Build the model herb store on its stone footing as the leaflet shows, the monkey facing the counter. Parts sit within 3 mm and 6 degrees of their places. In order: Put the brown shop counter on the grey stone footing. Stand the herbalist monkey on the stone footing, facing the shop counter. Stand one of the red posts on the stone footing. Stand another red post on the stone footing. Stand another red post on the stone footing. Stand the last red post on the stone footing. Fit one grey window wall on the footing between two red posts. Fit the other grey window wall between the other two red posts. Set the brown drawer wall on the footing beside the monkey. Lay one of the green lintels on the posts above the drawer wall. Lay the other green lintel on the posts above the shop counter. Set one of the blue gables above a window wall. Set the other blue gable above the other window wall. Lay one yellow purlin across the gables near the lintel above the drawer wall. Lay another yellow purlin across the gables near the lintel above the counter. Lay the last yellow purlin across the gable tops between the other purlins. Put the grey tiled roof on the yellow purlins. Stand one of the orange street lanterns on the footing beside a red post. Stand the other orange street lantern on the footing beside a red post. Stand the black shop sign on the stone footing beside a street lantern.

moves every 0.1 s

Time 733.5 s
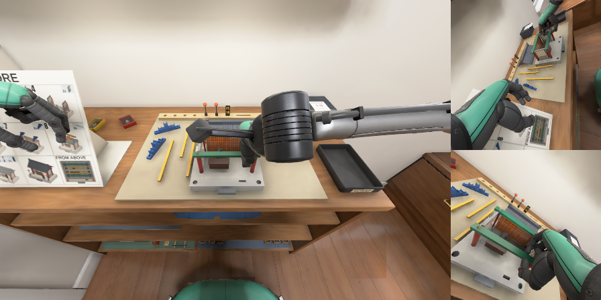C546 R512572312498600508502492600003t518534606i519559608m507545563r490543556l478542551e598522279 L410550304500600499424499436030t515475625i524431626m506431625r490460566l479461560e371537218 E500533

Rt500499500i500501500
hold
Rt500497501i500502500
Rt500497501i500503500
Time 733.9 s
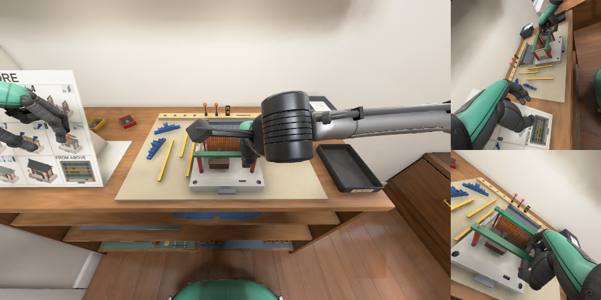C546 R512572312498600508502492600005t518532606i519560608m507545563r490543556l478542551e598522279 L410550304500600499424499436030t515475625i524431626m506431625r490460566l479461560e371537218 E500533

Rt500494501i499507500m500500502r500499501l500499501
Rt500496500m500499506r500499502l501497503
Rr500498506l501498505
Rm500500506r500499504l501499503
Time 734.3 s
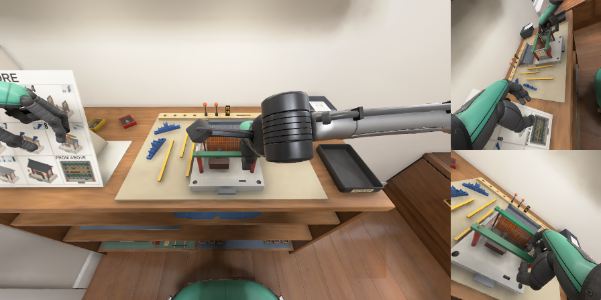C546 R512572312498600508502492600013t518527607i518567608m507544568r490541559l478540554e598522279 L410550304500600499424499436030t515475625i524431626m506431625r490460566l479461560e371537218 E500533

Ri499501500m500500506l500501504
Rr500500505l500499504
hold
Rl501499502
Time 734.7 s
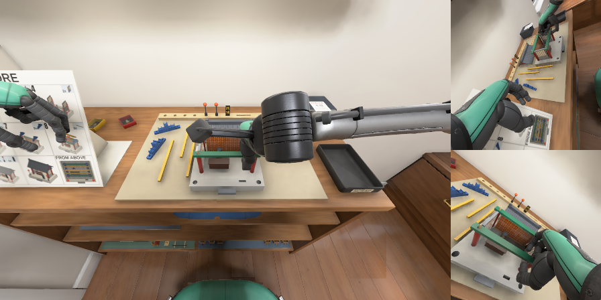C546 R512572312498600508502492600014t518527607i517568608m507544573r490540564l478539559e598522279 L410550304500600499424499436030t515475625i524431626m506431625r490460566l479461560e371537218 E500533

Rm499500501
R500498500r500500501 L501499501
R500490500 L508498507
R501481500500499500500t499498500i500502500 L516499515
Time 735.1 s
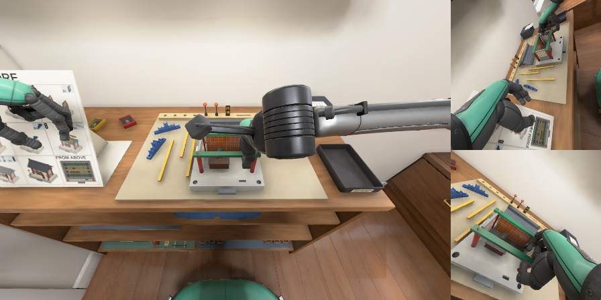C546 R512570312498600508502492600014t518527607i517568608m506543574r490540566l479539559e598521279 L412550306500600500424500436030t515475625i524431626m506431625r490460566l479461560e371536219 E500533

R506475499500496500500 L525504526
R513474498499492500500e518490482 L531510534500499500500
R521476497499487500500 L533515539500496500500
R527480496499483500500 L531517541501492500500
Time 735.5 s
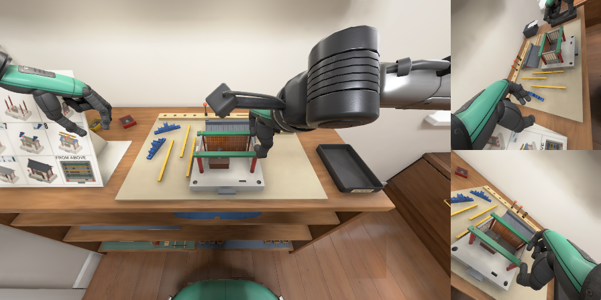C546 R518559311497600507488493599017t517525607i517570608m506544574r490540566l479539559e606518272 L425555320500600498426499433030t515475625i524431626m506431625r490460566l479461560e372527231 E500533

R530484495499481499500 L526516538501486500500
R531485495499481499500 L521514533501482500500e508485523
R531487494498481499500 L516513529501481499500e508485520
R532488494498481499500 L513511526502480500500e508488519
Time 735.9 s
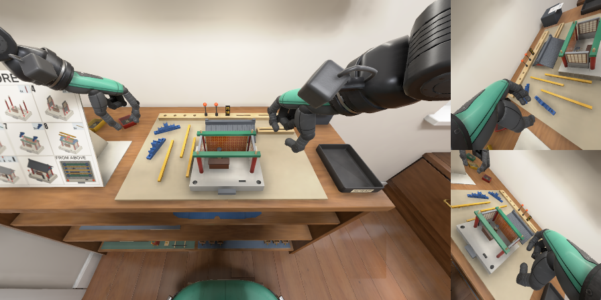C546 R531554309497600503461496592017t517525607i517570608m506544574r490540566l479539559e619522255 L433561334500600498445499417030t515475625i524431626m506431625r490460566l479461560e375520242 E500533

R532489495499480499500 L511511524501480500500
R532490496499480498500 L511510523501480500500
R532492495499481498500 L509510523501480500500
R531493495499482498500 L508510522501481500500
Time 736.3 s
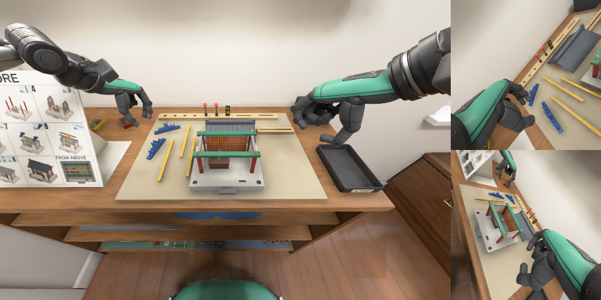C546 R545550307498600501437498577017t517525607i517570608m506544574r490540566l479539559e625526240 L437566344500600499471499404030t515475625i524431626m506431625r490460566l479461560e379517251 E500533

R527496496500483498500 L507510521501481500500
R523498497500485499500 L507510520501481500500e515490521
R517502497499490499500 L506510520501480500500e517490522
R511505498499494499500 L506509520501480500500e518491522
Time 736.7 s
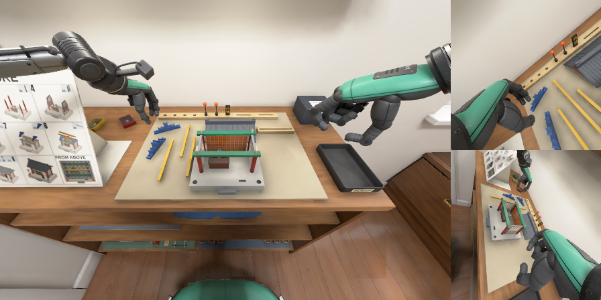C546 R554549305499600500424499564017t517525607i517570608m506544574r490540566l479539559e627528233 L440570353500600500499500400030t515475625i524431626m506431625r490460566l479461560e385512260 E500533

R505504499 L505509519500481500500
L505510518500481500500
L504511518501481500500
L503511517501481500500
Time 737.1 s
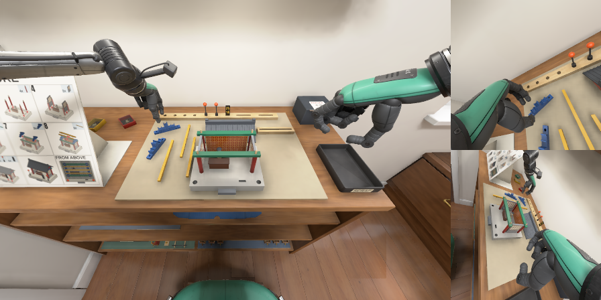C546 R554550305500600500423500563017t517525607i517570608m506544574r490540566l479539559e627528232 L442575361500600500527500404030t515475625i524431626m506431625r490460566l479461560e394511270 E500533

L503511515500483500500
L502511513500487500500
L501513508500492500500e512501510
L500514503
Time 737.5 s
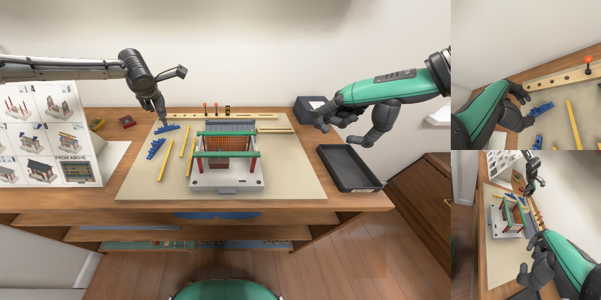C546 R554551305500600500423500563017t517525607i517570608m506544574r490540566l479539559e627528232 L443580365501600500542499409030t515475625i524431626m506431625r490460566l479461560e401512276 E500533

L500509500
hold
hold
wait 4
L500506499
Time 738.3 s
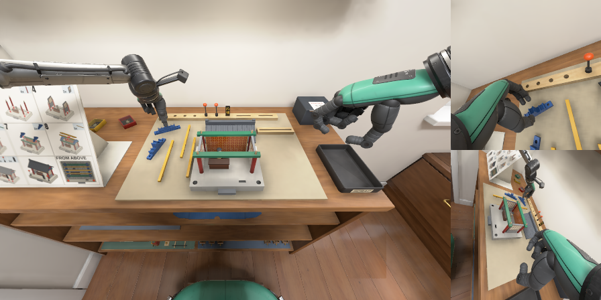C546 R554551305500600500423500563017t517525607i517570608m506544574r490540566l479539559e627528232 L443582365501600500542500409030t515475625i524431626m506431625r490460566l479461560e401512277 E500533

L500513499500501501500
L500517499
L500516499
L500513500
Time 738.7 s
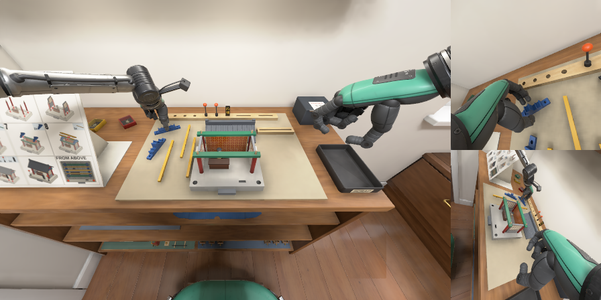C546 R554551305500600500423500563017t517525607i517570608m506544574r490540566l479539559e627528232 L443588365500600500541500409030t515475625i524431626m506431625r490460566l479461560e401515278 E500533

L500511499
L500506500
hold
hold
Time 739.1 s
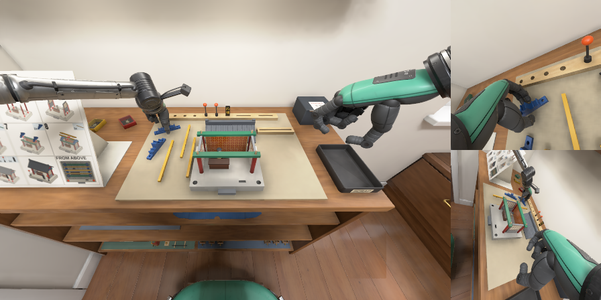C546 R554551305500600500423500563017t517525607i517570608m506544574r490540566l479539559e627528232 L443591365500600500541500409030t515475625i524431626m506431625r490460566l479461560e402516278 E500533

Lt500495500i500503500m500503500
Lt500493500i500506500m500505500
Lt500493500
Lt500494500i500506500m500505500
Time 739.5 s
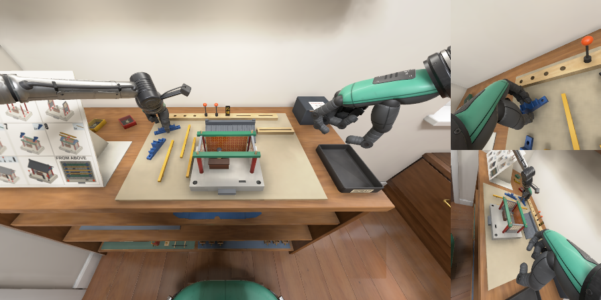C546 R554551305500600500423500563017t517525607i517570608m506544574r490540566l479539559e627528232 L443591365500600500541500409018t515469625i524436626m506436625r490460566l479461560e402516278 E500533

Lt500494500i500506500m500505500
Lt500494500i500506500m500505500
Lt500498500i500502500m500505500
Lt501495498i499503499m500501499
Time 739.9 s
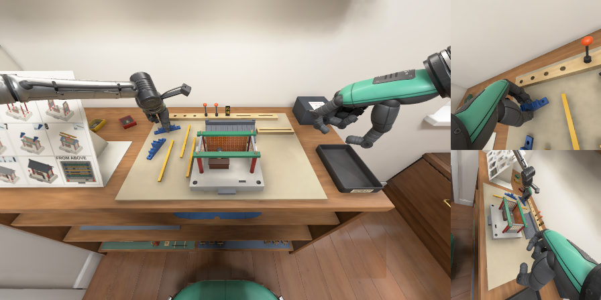C546 R554551305500600500423500563017t517525607i517570608m506544574r490540566l479539559e627528232 L443591365500600500541500409011t514466626i524440626m506440626r490460566l479461560e402516278 E500533

Lt501489496i499505498m500503498r500500498l500499498
Lt502483494i499507497m500505497r500500497l501500497
Li499508497m500507497r500500497l501500497
Lr500500497l501499497
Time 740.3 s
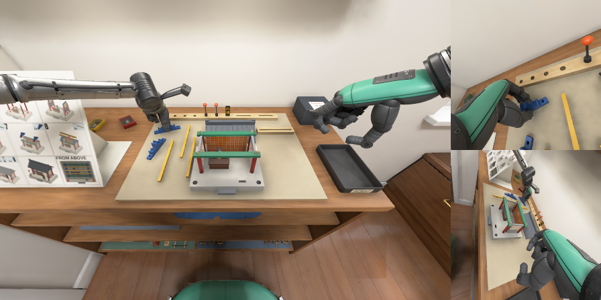C546 R554551305500600500423500563017t517525607i517570608m506544574r490540566l479539559e627528232 L443591365500600500541500409009t515464624i524441625m507439625r490460563l479461557e402516278 E500533

Lr500500497l501500498
Lr500500497l500500498
Lr500500497l500500498
L500499499
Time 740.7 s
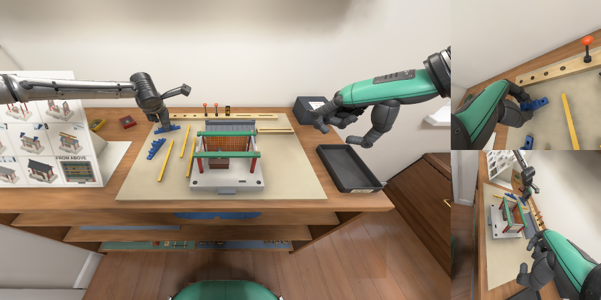C546 R554551305500600500423500563017t517525607i517570608m506544574r490540566l479539559e627528232 L443591365500600500541500409009t515464624i524441625m507439625r490460559l479460554e402516278 E500533

L500492499r500499497l500499498
L501486498500502500500e499491497
L504483495500507500500
L508484491500512500500r499499499l500499499
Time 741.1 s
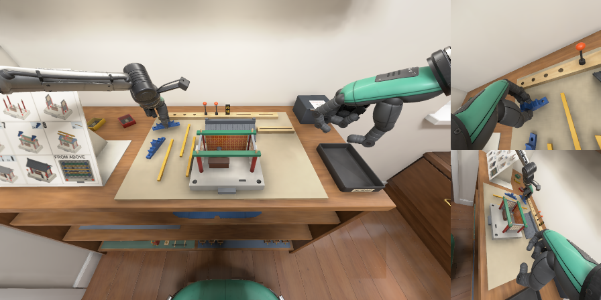C546 R554550305500600500423500563017t517525607i517570608m506544574r490540566l479539559e627528232 L444585363500600500535500406009t515464624i524441625m507439625r491459557l479459552e400513276 E500533

L510483489500516500500
L511484487500519500500
L512484486500519500500r500498499
L513484486500519500500
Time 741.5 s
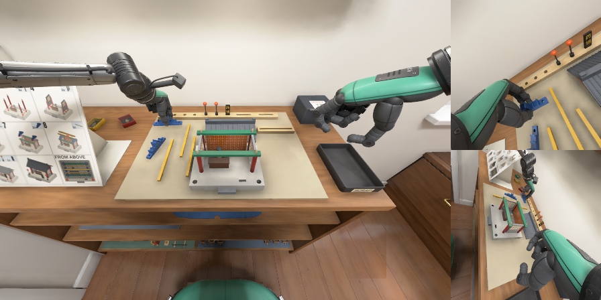C546 R554550305500600500423500563017t517525607i517570608m506544574r490540566l479539559e627528232 L449578358499600500509500400009t515464624i524441625m507439625r490457556l478458551e395512271 E500533

L513485486500519500500
L513485486499519500500e492496490
L513486485499519500500e493497491
L513486485500519500500e493498491
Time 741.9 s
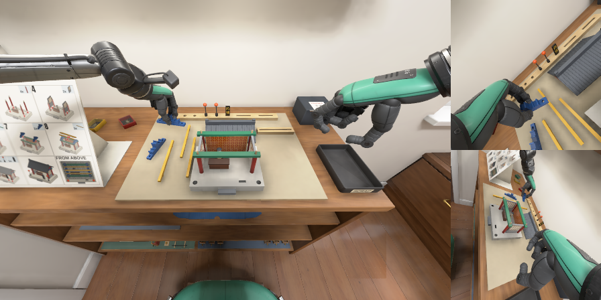C546 R554551305500600500423500563017t517525607i517570608m506544574r490540566l479539559e627528232 L454573352499600500481500402009t515464624i524441625m507439625r490457556l478458551e392511267 E500533

L512488485500519500500e493501492
L513486486500519499500e494501493
L513487485499519500500e495500494
L513486485500519500500
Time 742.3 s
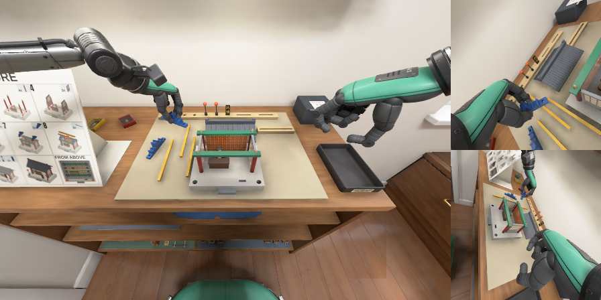C546 R554550305500600500423500563017t517525607i517570608m506544574r490540566l479539559e627528232 L460567346499600500455500411009t515464624i524441625m507439625r490457556l478458551e389511264 E500533

L513487485500519500500
L514488485500519500500
L513489485499519500500
L513489485499519500500
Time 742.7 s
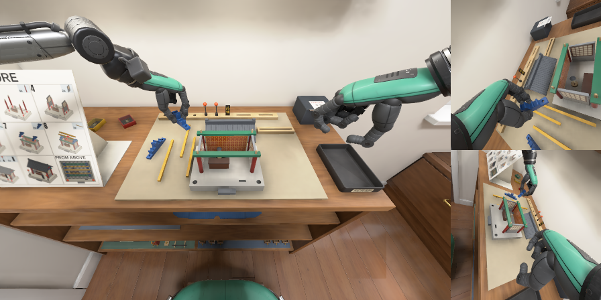C546 R554550305500600500423500563017t517525607i517570608m506544574r490540566l479539559e627528232 L466562339499600500432500427009t515464624i524441625m507439625r490457556l478458551e388512263 E500533

L513489485500519500500t503485495
L513489485500519500500e502499502
L513490485500519499500e502499502
L513490485500519500500
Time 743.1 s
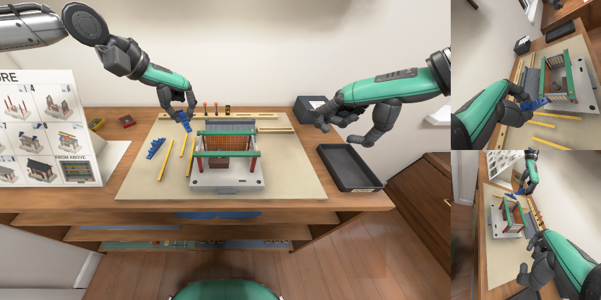C546 R554550305500600500423500563017t517525607i517570608m506544574r490540566l479539559e627528232 L471557333500600501414500449009t515464624i524441625m507440625r490457556l478458551e389512264 E500533

L513491485499519500500
L514492485499519500500
L514493485500519500500
L513494486500518500500
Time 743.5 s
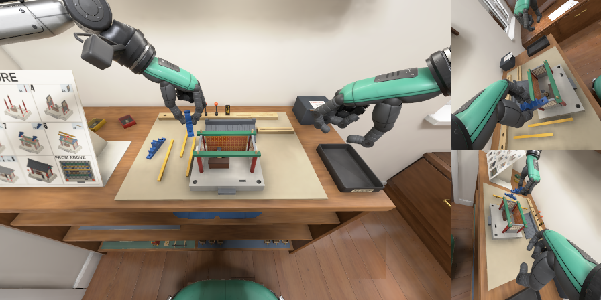C546 R554550305500600500423500563017t517525607i517570608m506544574r490540566l479539559e627528232 L477554327500600501403500475009t515464624i524441625m507440625r490457556l478458551e391513267 E500533

L512496486500518500500
L512499486499518500500e507501508
L510506489499514500500e506501508
L508512492500509500500e504503505
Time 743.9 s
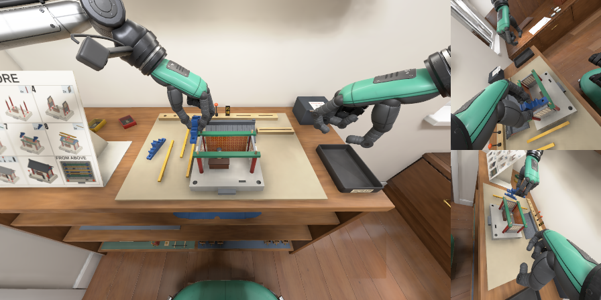C546 R554551305500600500423500563017t517525607i517570608m506544574r490540566l479539559e627528232 L482556322500600500400500497009t515464624i524441625m507440625r490457556l478458551e393514271 E500533

L504515495500504500500e501506503
L501513499e499506501
L500509500e499503500
hold
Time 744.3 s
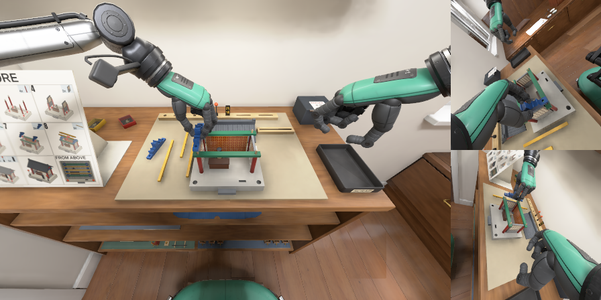C546 R554550305500600500423500563017t517525607i517570608m506544574r490540566l479539559e627528232 L482560321500600500400500499009t515464624i524441625m507440625r490457556l478458551e394516271 E500533

hold
hold
hold
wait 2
L499501500
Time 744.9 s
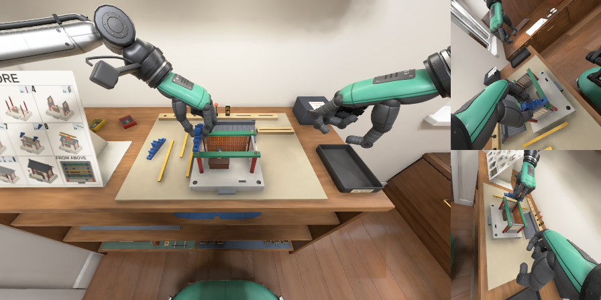C546 R554551305500600500423500563017t517525607i517570608m506544574r490540566l479539559e627528232 L482560321500600500400500499009t515464624i524441625m507440625r490457556l478458551e394516271 E500533

L499503501500498499500
L499505501500496499500
L499505500500496499500
L499505500
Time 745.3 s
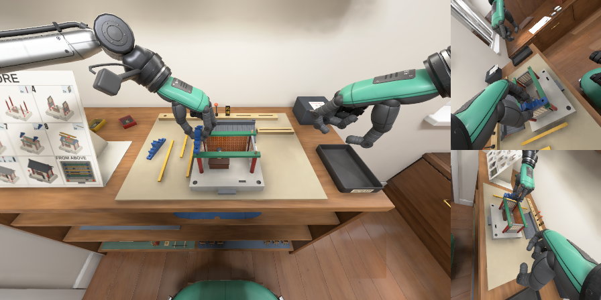C546 R554551305500600500423500563017t517525607i517570608m506544574r490540566l479539559e627528232 L482562321501600500400501495009t515464624i524441625m507440625r490457556l478458551e392516270 E500533

L500505500
L501505500t503486495m499508496
L500504500
L500504500
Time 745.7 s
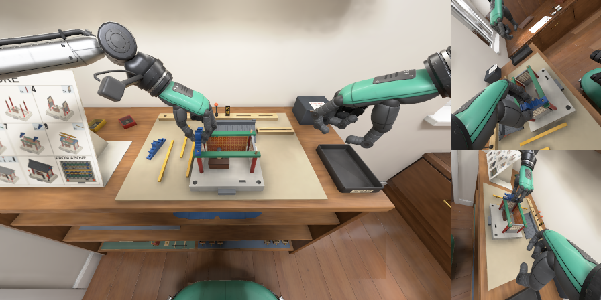C546 R554551305500600500423500563017t517525607i517570608m506544574r490540566l479539559e627528232 L482565321501600500400501495009t516465624i524441625m506440624r490457556l478458551e392517270 E500533

L500503500
hold
Lt501485495m500506497
hold
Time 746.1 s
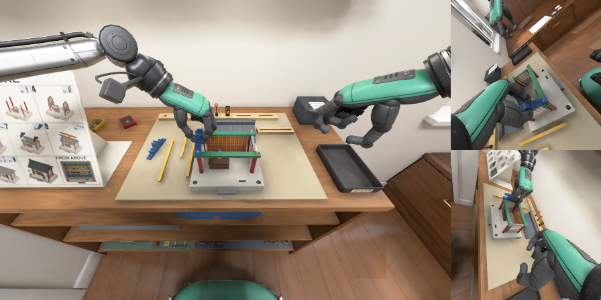C546 R554551305500600500423500563017t517525607i517570608m506544574r490540566l479539559e627528232 L482565322501600500400501495009t516465624i524441625m506440624r490457556l478458551e392518271 E500533

hold
hold
Lt501493498i499504499m500503499
Lt501500500i500501500m500501500
Lt500501500i500499500m500499500
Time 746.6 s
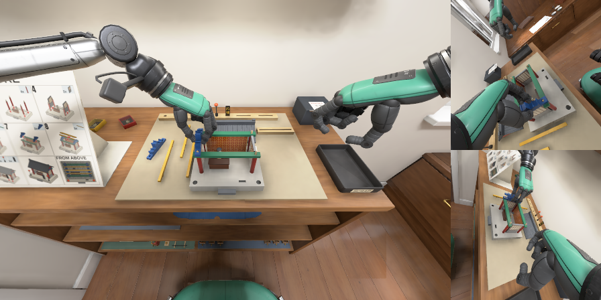C546 R554551305500600500423500563017t517525607i517570608m506544574r490540566l479539559e627528232 L482565322501600500400501495010t516465625i524440626m507440625r490457556l478458551e392518271 E500533

Lt500501500i500498500m500498500
Lt500501500i500497500m500497500
Lt500502500i500497500m500497500
Lt500507500i500494500m500494500r500502504l500501502
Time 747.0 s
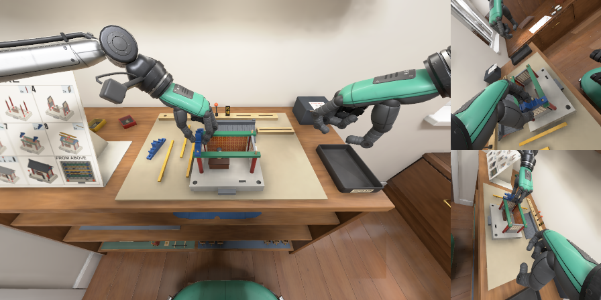C546 R554551305500600500423500563017t517525607i517570608m506544574r490540566l479539559e627528232 L482565322501600500400501495015t515467625i524437626m507437625r490457556l478458551e392518271 E500533

Lm500496501r500501503l500502505
Li499497500r500502507l500501504
hold
Lr500500504l501500502
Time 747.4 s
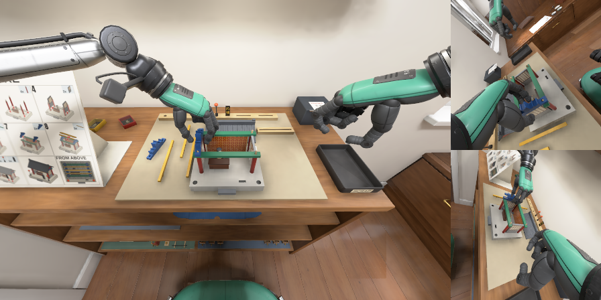C546 R554551305500600500423500563017t517525607i517570608m506544574r490540566l479539559e627528232 L482565322501600500400501495026t515473625i524433626m507433626r490459563l478460556e392518271 E500533

Lr500500502
Lr500500502l500500502
Ll500500502
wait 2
R505499500 L500490499l500501501
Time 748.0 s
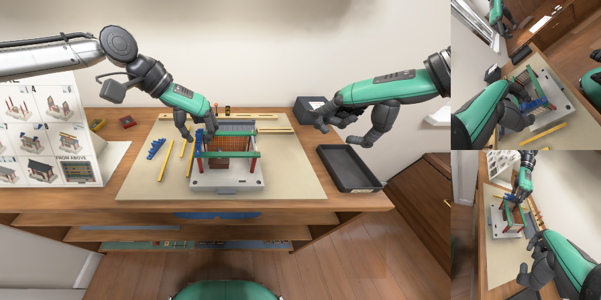C546 R554551305500600500423500563017t517525607i517570608m506544574r490540566l479539559e627528232 L482565322501600500400501495026t515474625i524433626m507433626r490459565l478460559e392518271 E500533

R510498499499500500500 L500480499
R511499499 L499473500500498500500e499488497
R508501499 L497474501500494500500t500502500i500498500m500498500
R504502500 L494481502500488500500l501500500
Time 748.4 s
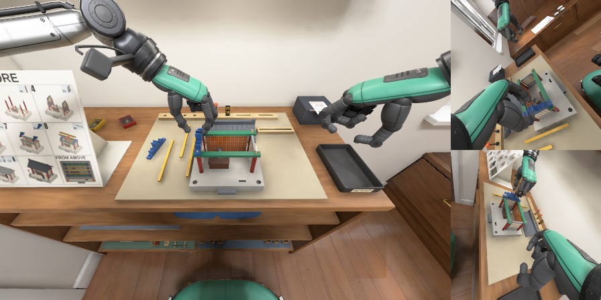C546 R558550305500600499423500563017t517525607i517570608m506544574r490540566l479539559e628529230 L481555322501600500400501491027t515474625i524432626m507432626r490459566l478461560e392514269 E500533

L492490503500484500500
R500500500 L491496504500481500500
L491498504500481500500
L491500503500481500500
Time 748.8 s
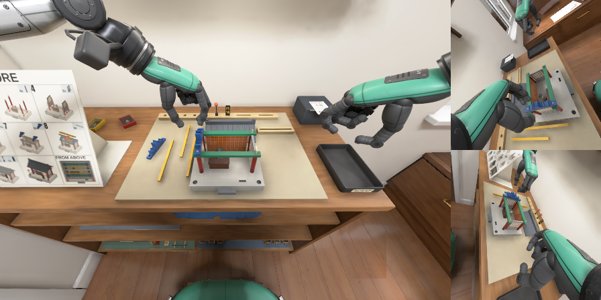C546 R559551305500600499423500563017t517525607i517570608m506544574r490540566l479539559e628529229 L478553323501600500406501466030t515476625i524431626m507431626r490459566l479461560e389512264 E500533

L491501503500481500500e494492488
L490501504500480500500e495492489
L491502504500481500500
L491503504500481500500
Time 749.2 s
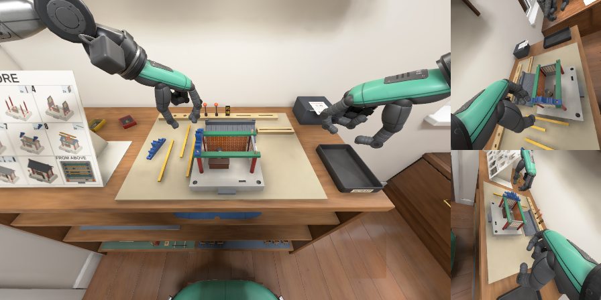C546 R559551305500600499423500563017t517525607i517570608m506544574r490540566l479539559e628529229 L474554325501600500420501441030t515476625i524431626m507431626r490459566l479461560e386510260 E500533

L490503504500481500500
L490503504500481500500
L490504504500481500500
L490504504500480500500
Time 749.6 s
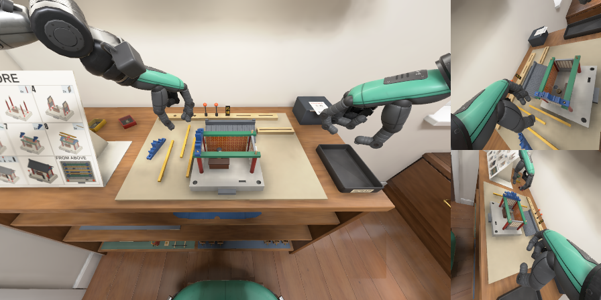C546 R559551305500600499423500563017t517525607i517570608m506544574r490540566l479539559e628529229 L470555327501600501439501421030t515476625i524431626m507431626r490459566l479461560e385509258 E500533

L490505504500480500500e501494497
L490504504500481500500
L491505504500481501500
L490505504500481501500
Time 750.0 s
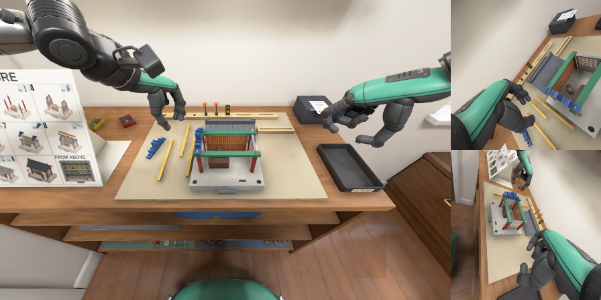C546 R559550305500600499423500563017t517525607i517570608m506544574r490540566l479539559e628529229 L466557328500600501464501407030t515476625i524431626m507431626r490459566l479461560e386507257 E500533

L490505504500481500500
L490505504500481500500
L490506504500481500500e506493504
L490506504500481500500
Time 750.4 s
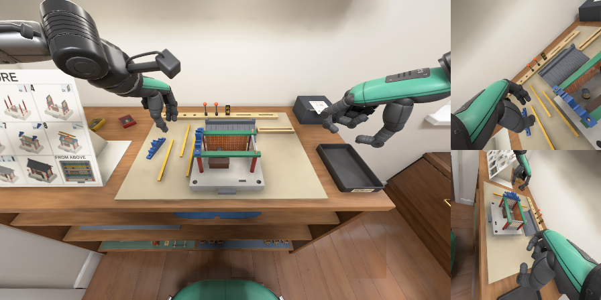C546 R559550305500600499423500563017t517525607i517570608m506544574r490540566l479539559e628529229 L461560330500600501492501400030t515476625i524431626m507431626r490459566l479461560e387505258 E500533

L490506504500480500500
L490507504500480500500
L490506505500481500500
L490506505500481500500
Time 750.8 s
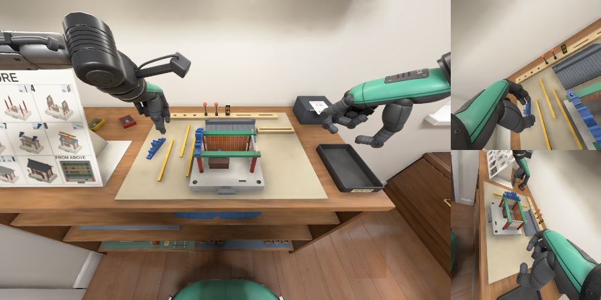C546 R559551305500600499423500563017t517525607i517570608m506544574r490540566l479539559e628529229 L457562332500600501520501402030t515476625i524431626m507431626r490459566l479461560e390504261 E500533

L490507504500481500500
L490507504500481500500e511494509
L490507504499481500500
L491507504500481500500
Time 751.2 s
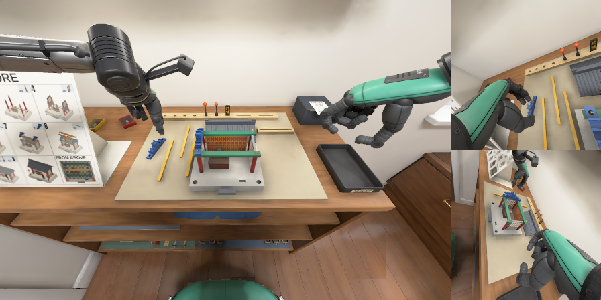C546 R559551305500600499423500563017t517525607i517570608m506544574r490540566l479539559e628529229 L452565334500600501547500412030t515476625i524431626m507431626r490459566l479461560e393502264 E500533

L490508504500481500500
L490507504500481500500
L490508504500481500500
L490508504500481500500e512498510
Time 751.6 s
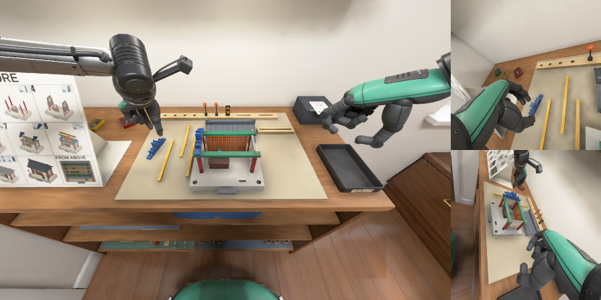C546 R559551305500600499423500563017t517525607i517570608m506544574r490540566l479539559e628529229 L448569336501600501570500428030t515476625i524431626m507431626r490459566l479461560e397503269 E500533

L490508504499481500500
L490508504500481500500
L490510504500481500500
L490510504500481500500
